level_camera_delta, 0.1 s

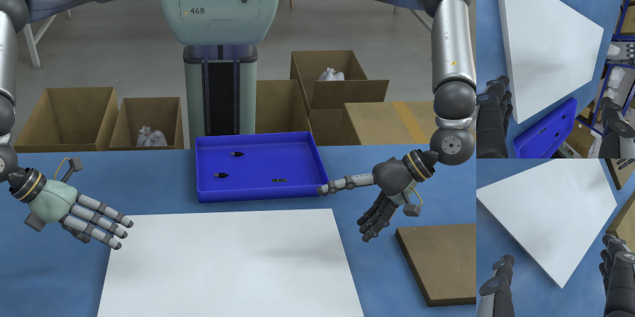R -266 684 670, 64 77 1, 68 -56 -47, 126, tips 0 -72 147, 23 74 147, 0 74 147, -23 74 147. L 220 677 732, -74 67 -2, -67 -74 -3, 126, tips 0 76 145, 23 -73 147, 0 -73 147, -23 -73 147. Camera 1599, 0 60 80, 100 0 0

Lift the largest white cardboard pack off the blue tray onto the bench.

R498466523500500500500t500496498i500500500m500500500r500500500 L499465523500500500499t500500500i500499500m500499500r500499499
